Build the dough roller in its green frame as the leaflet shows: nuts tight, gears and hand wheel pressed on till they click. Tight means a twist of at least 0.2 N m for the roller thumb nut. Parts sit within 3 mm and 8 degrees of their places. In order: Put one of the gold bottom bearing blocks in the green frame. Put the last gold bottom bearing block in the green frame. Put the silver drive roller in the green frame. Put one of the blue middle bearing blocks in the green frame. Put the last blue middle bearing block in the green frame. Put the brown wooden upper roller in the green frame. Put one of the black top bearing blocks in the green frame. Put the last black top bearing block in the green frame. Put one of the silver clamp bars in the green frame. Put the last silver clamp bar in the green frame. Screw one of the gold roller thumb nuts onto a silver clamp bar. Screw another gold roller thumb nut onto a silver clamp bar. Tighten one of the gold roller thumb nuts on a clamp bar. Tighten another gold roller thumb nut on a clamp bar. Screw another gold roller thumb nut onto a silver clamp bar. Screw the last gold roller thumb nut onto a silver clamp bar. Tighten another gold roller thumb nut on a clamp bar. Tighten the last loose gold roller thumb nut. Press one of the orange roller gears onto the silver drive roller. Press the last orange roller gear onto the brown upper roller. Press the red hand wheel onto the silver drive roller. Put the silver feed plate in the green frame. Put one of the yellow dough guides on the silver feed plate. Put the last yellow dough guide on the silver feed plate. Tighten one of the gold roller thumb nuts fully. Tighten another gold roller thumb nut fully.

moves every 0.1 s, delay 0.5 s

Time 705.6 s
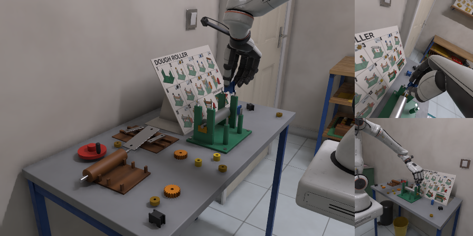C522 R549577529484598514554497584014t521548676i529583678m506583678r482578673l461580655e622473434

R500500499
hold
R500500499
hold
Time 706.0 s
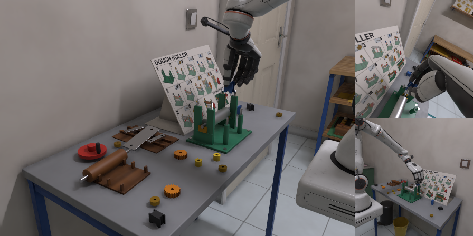C522 R549577529484598514554497584014t521548676i530584678m506583678r482578673l461580655e622473434

Rt501511497i500493498
R501500500499500501500
R501501501496501502500
R502502501495502503500
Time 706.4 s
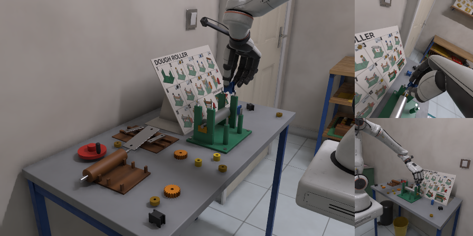C522 R549577528484598514554497584014t521548676i530584678m506583678r482578673l461580655e622473434

R501504501497501502500
R501505501
R500507500
R500508499
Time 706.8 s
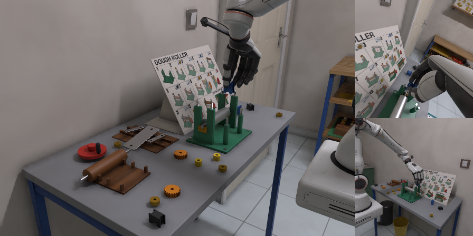C522 R549577528483598511554500584014t521548676i530583678m506583678r482578673l461580655e622473434

hold
R501501500
hold
hold
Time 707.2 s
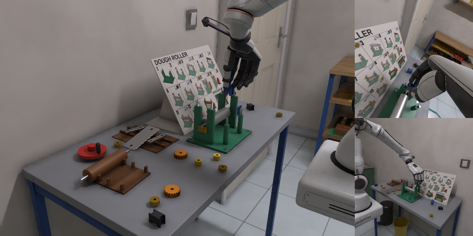C522 R549580529481598509555503584014t521548676i530583678m506583678r482578673l461580655e621473435

R501507500
R501516500
R501524499
R500527499
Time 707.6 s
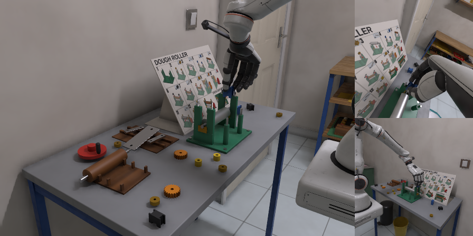C522 R549581528481598509555503584014t521548676i530583678m506583678r482578673l461580655e621473435

R500524500i500494498r500498499
R500517500t500508498i500495499m500497499r500498499
R501508499t500503500i500498500m500499500r500499500
R501503499t500499500i500501500m500501500r500501500l500501500
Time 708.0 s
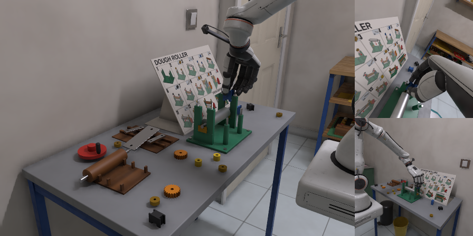C522 R549588528481598509555503584014t521548676i530583678m506583678r482578673l461580655e618474437

Rt500499500m500501500r500502500l500502500
Rt500498500i500502500m500502500r500503500l500503500
Rt500498500i500503500m500503500r500503500l500503500
Rt500496500i500505500m500506500r500506500l500506500
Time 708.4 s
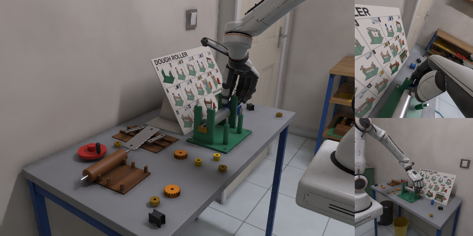C522 R549595528481598509555503584015t521547677i530584679m505583678r482579673l461580655e615474440

Rt500497500r500510500l500509500
Rt500499500m500503500r500508500l500509500
hold
R500495500
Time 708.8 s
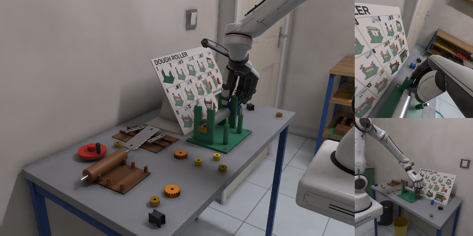C522 R549596528481598509555503584020t521545677i530586678m505586678r482582673l461583655e614474440

R500486500
R501476500
R502466501
R507472511499497499500t500499500i500501500r500501500l500501500
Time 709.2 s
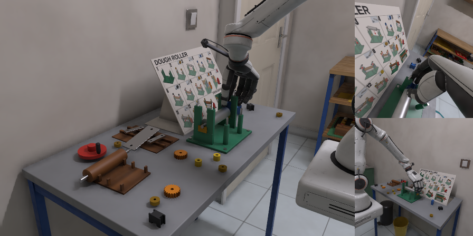C522 R549596528481598509555503584027t521542677i530590678m505591678r482591673l461593655e614474440

R515489526498493496500
R520508537498491494500
R521519540498493494500
R521524540499495494500
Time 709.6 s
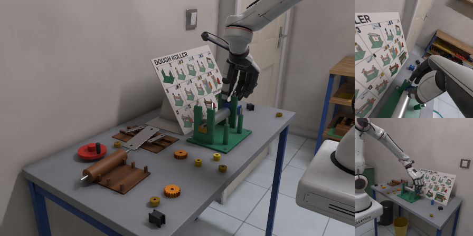C522 R549586529481598509555503584026t521543677i530590678m505591678r482591673l461594655e619473437

R521527540499496493500
R519526539500497494500
R518525536500498495500
R516521529501498495500
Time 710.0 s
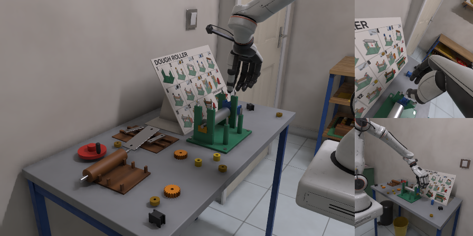C522 R557587542487599503546503589028t521542677i530591678m505591678r482592673l461595655e617474441

R511514520501499496500
R506507512
R504504506501500499500
hold
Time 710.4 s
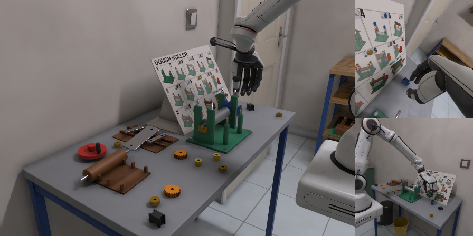C522 R565599558496600499541502591028t521542677i530591678m505591678r482592673l461595655e609478455

R501500500
hold
hold
R496505499
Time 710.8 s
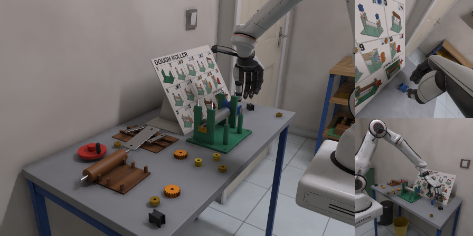C522 R569603565500600499540501592028t521542677i530591678m505591678r482592673l461595655e607480461

R492511500500499500500
R491517500
R494518500
R497518500
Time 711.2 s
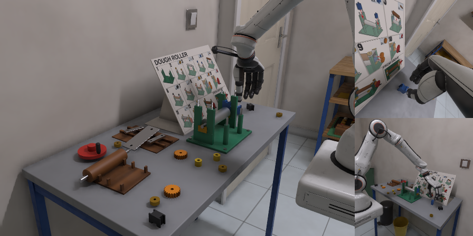C522 R569603565500600500540500592028t521542677i530591678m505591678r482592673l461595655e607480461

R499514500t500504500i500496500m500496500r500497500l500497500
R500508499t500506500i500494500m500494500r500495500l500494500
R500503499i500493500m500494500r500495500
Rt500505500i500495500m500495500r500495500l500495500
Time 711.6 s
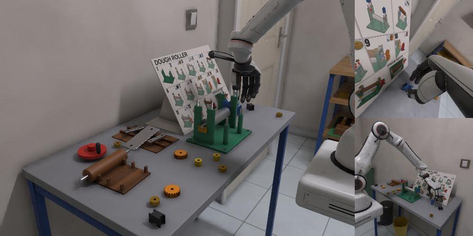C522 R566610565500600499539501592028t521542677i530591678m505591678r482592673l461595655e604483465

Rt501507498i499496499m500498499r500492500l500493500
Rt502515495i499492497m500497498
Rt502518494i499491496m501496497
Rt501514496i500492497
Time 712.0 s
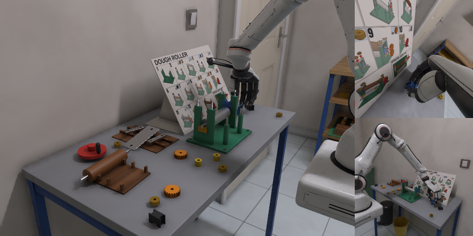C522 R565614565500600499539501592018t521547677i530586679m505585678r482588673l461589655e602484467

R501499499t501515496i499489497m500494498r500499500l500499500
Rt501517495i499488497m500493498
Ri499488496r500499500
R501499499t501516495i500489496
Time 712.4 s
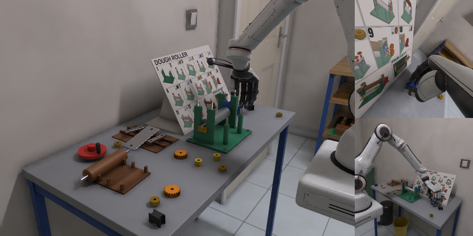C522 R565614565500600500539500592014t522550676i530585678m505585678r482580673l461583655e602484467

Rt501513496i500491497m500495498
Rt501512497i500492498
Rt501511497
Rt501510497
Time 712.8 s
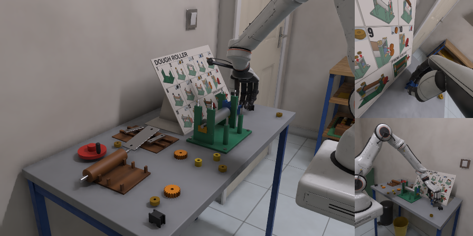C522 R565614565500600500539500592014t521549676i530585679m506585678r482579673l461582655e602484467

Rt501509497i499494497m500496498
Rt500505499i500497499m500498499
Rt500501500i500501500m500500501
Rt500499500m500501500r500501500l500501500
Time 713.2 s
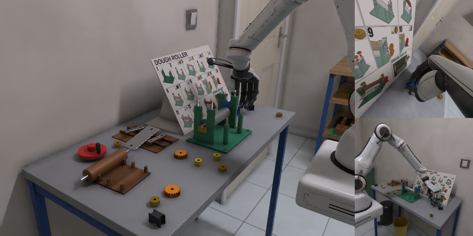C522 R565614565500600500539500592014t521549677i530584679m505585678r482579673l461582655e602484467

Rt500499500i500502500m500502500r500502500l500502500
Rt500498500i500502500m500503500r500503500l500503500
Rt500498500i500503500m500503500r500504500l500504500
Rt500495500i500505500m500505500r500510500l500510500
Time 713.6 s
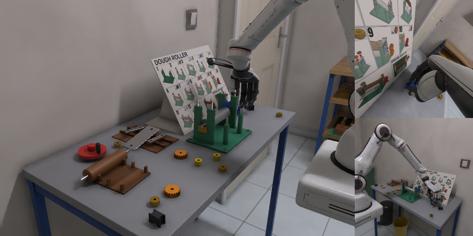C522 R565614565500600500539500592016t521548677i530585678m505585678r482579673l461582655e602484467

Rr500510500l500510500
hold
hold
Ri500499500
hold
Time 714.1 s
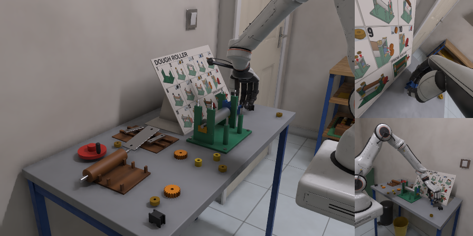C522 R565614565500600500539500592022t521545677i530588679m505588679r482583673l461586655e602484467

hold
hold
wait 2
R501496499
R501490499
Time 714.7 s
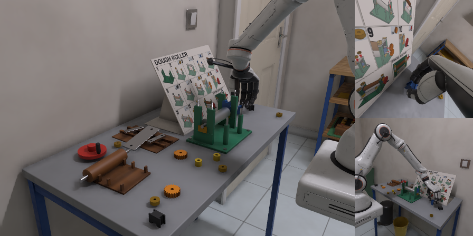C522 R565614565500600500539500592029t521541677i530591679m505592679r482592673l461595655e602484467

R501483499
R500479499
R500479499
R500483499
R500489500
R501494500
R501497500
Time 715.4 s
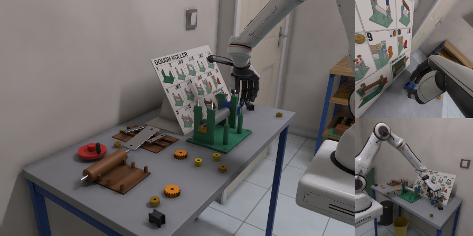C522 R565609565500600500539500592029t521541677i530591679m505592679r482592673l461595655e604482464

hold
hold
hold
R504499498
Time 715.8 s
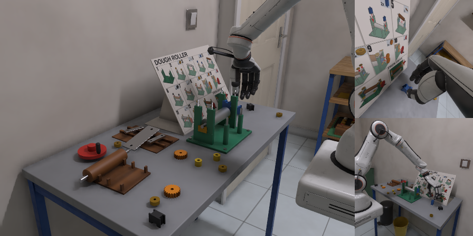C522 R565603565500600500539500592029t521541677i530591679m505592679r482592673l461595655e606481462

R508498496
R509498496
R509498496500501500500
hold
R502499499
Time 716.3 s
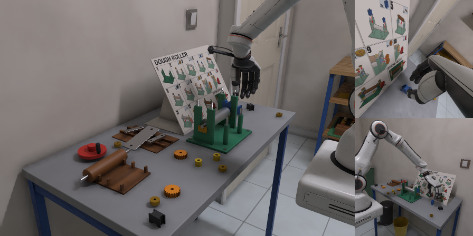C522 R566603565500600499539500592029t521541677i530591679m505592679r482592673l461595655e606481461

hold
hold
R497505501
R493512502
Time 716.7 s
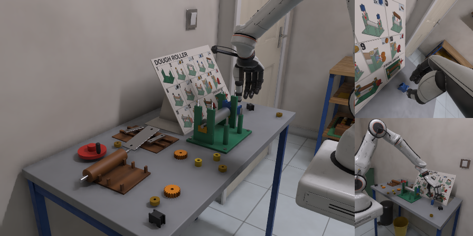C522 R569602564500600500539500592029t521541677i530591679m505592679r482592673l461595655e608480460

R492518502
R494518502
R498518501
R500514500t500504500i500495500m501496500r500497500l500496500
R501509499t500506500i500493500m501493500r500495500l500494500
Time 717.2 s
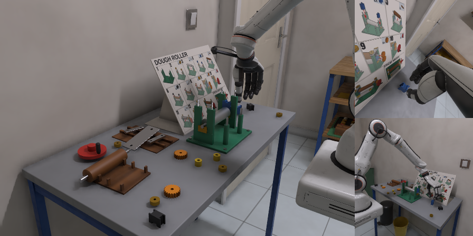C522 R567605564500600499540501592029t521541677i530591679m505592679r482592673l461595655e606481462

Ri500493499m500493499r500495500l500494500
R500500499t500505500m500495499r500495500l500495500
Rt501505499i499496499m500498499r500492500l500493500
Rt502514496i499493498m500497499
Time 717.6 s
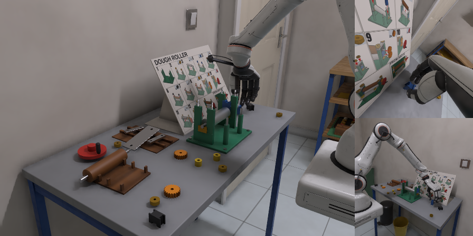C522 R566613565500600499540501592027t521542677i530590679m505591679r482591673l461594655e603484466

Rt502521493i499489497m500495498
Rt502518494
Rt501516495i499488496m500494498r500498500l500498500
R501498499t501513496
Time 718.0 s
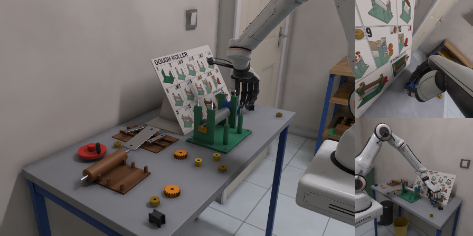C522 R566614565500600499540501592016t521547677i530584678m506585678r482583673l461586656e602484466

R501491498t501512496i500489496
R499482496501501500500t501512496i500491497m501495498
R495472487501502499500t501512496
R491466477500504498500t501512497
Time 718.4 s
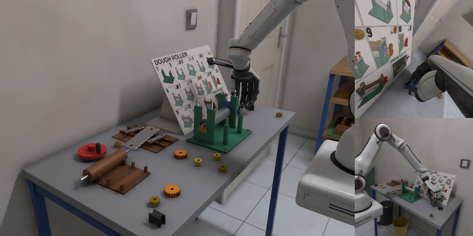C522 R566614565500600500540500592014t521550676i530585679m505585678r482579673l461582655e602484466

R489461472500505498500
R488460470500505498500t501513496
R488460469499505498500
R488461469499505498500
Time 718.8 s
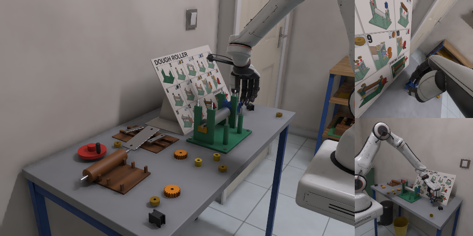C522 R565607563500600501541499591014t521548676i530583678m506584678r482578673l461581655e604482462

R487462468499504499500
R485465467498504499500
R483469464498504499500
R479474461498504499500
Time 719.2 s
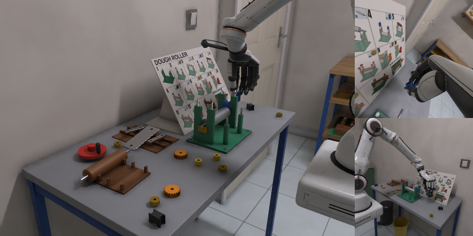C522 R560590550503600502548497588014t521548676i530583678m506584678r482578673l461581655e608477451

R477482459498504500500
R474490458498503501500
R473497458498502502500
R472502458498501502500
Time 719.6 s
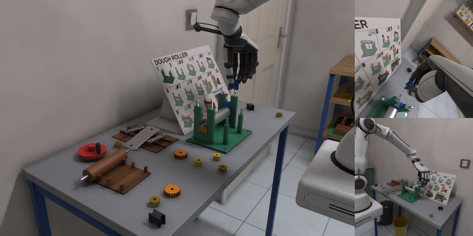C522 R553575536505600502553496584014t521548676i530583678m506584678r482578673l461581655e611475443

R472505459498501503500
R472506459498501503500
R473507461498501503500
R476508465
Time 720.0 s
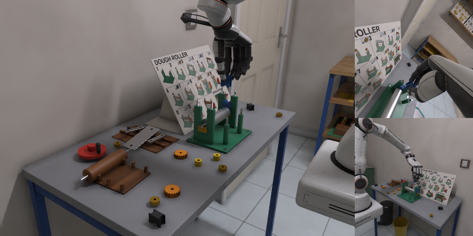C522 R542570518504600501557497582014t521548676i530583678m506584678r482578673l461581655e611475440

R484510476498500502500
R493511489
R498508497
R500504499
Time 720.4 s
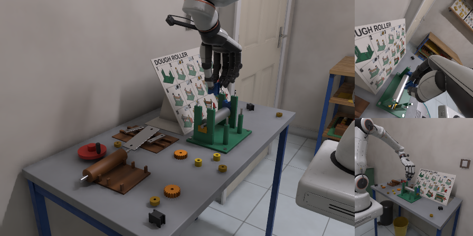C522 R529573501500600501559499581014t521548676i530583678m506584678r482578673l461581655e606476438

hold
R501500500
hold
hold
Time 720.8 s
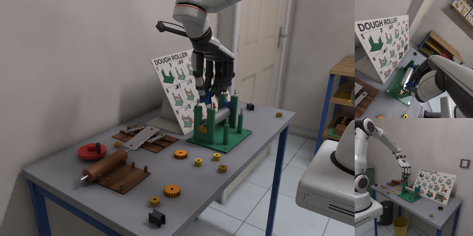C522 R524577494499600500559501581014t521548676i530583678m506584678r482577673l461581655e603476438

hold
hold
hold
R501500501
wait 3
R501501499502501498500
R500502499504501497500
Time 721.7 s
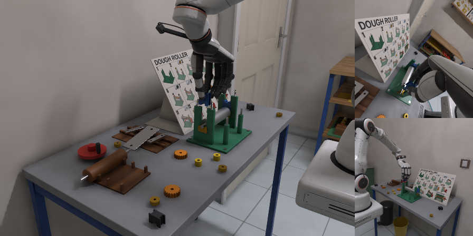C522 R524577494499600499559502581014t521548676i530583678m506584678r482577673l461581655e603476438

R500504499503501498500
R501505500
R502508501
R501508501
R501505500
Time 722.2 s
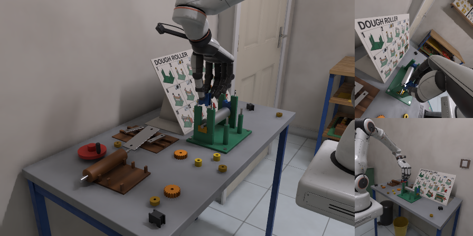C522 R524578494501600501559499580014t521548676i530583678m506584678r482577673l461581655e601477438

hold
hold
hold
R501507500
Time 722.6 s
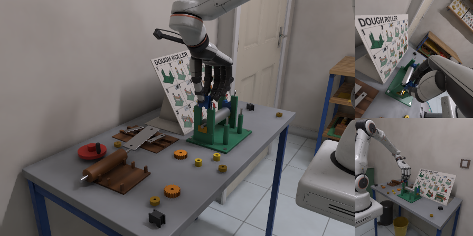C522 R524581494502600503560497580014t521548676i530583678m506584678r482577673l461581655e599478438

R501516500
R501524500
R501527500
R501523500t500513497r500498499
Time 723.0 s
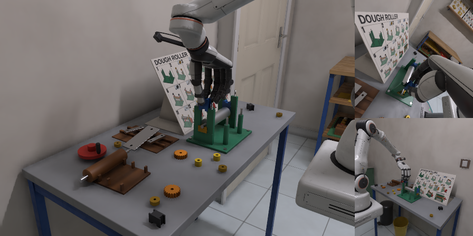C522 R524582494502600503560497580014t521548676i530583678m506584678r482577673l461581655e599478438

R501517500500500500500t500509497i500494498m500496498
R501509500t500503499i500498499m500499499r500499500
Rt500499500i500501500m500501500r500501500
R501500499i500502500m500502500r500502500l500502500
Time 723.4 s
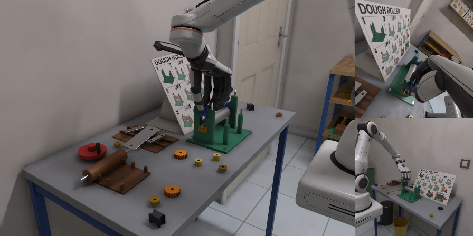C522 R524591494502600502560497580014t521548676i530583678m506584678r482580674l461581655e595479439

Rt500498500i500502500m500502500r500502500l500503500
Rt500498500i500502500m500503500r500503500l500504500
Rt500496500i500504500m500504500r500504500l500504500
Rt500498500i500504500r500505500l500504500
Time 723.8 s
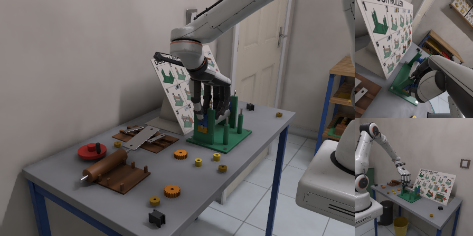C522 R524596494502600502560497580017t521546676i530584678m506585678r481581674l461581655e593480440

R501498500t501499500r501508499l500508500
R501489500r501505499l500508500
R501479500t501498500i500503500m500502500r500505499l500508500
R499467500500499500500t500492500i500508500m500508500r500508500l500510500
R495461499500496500500t500488500i500512500m500512500r500512500l500512500
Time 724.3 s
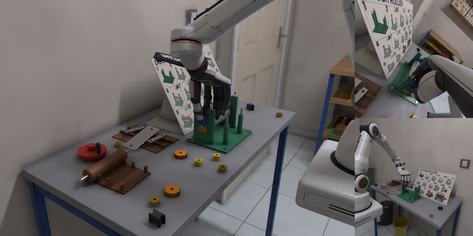C522 R524596494502600502560497580024t520543676i530588678m506589678r481585674l461585655e593480440

R485464495500490500500m500509500r500509500
R477473492500485499500
R471479490500482499500
R470483490500481500500
